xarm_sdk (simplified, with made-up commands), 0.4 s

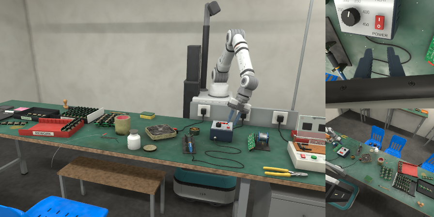R 149 -595 129, -30 -12 -95, 95 5 -31, 24. Base. Camera 86 -1833 569, -24 92 -30, 97 25 0
arm.set_servo_cartesian([149.3, -594.8, 128.8, -161.7, 5.5, 95.1])
arm.set_gripper_position(188)
base.move(0.0, 0.0, 0.0)

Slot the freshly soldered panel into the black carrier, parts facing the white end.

arm.set_servo_cartesian([236.9, -552.4, 125.4, -153.5, 2.0, 90.6])
